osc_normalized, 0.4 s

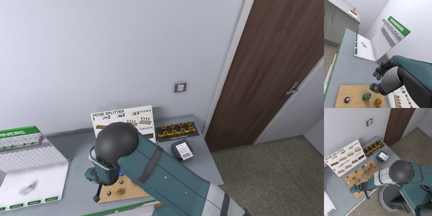R 307 499 232, 4 8 -100, 47 88 9, 21, tips 15 29 125, 24 65 125, 7 64 125. Base. Camera 20 172 1063, 69 -1 -72, -2 -100 0

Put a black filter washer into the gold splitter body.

[0.000, 0.001, -0.257, 0.000, 0.000, 0.000, 0.57, 0.000, 0.000, 0.000, 0.000, 0.000, 0.000, 0.000, 0.000, 0.000, 0.000, 0.000, 0.000]
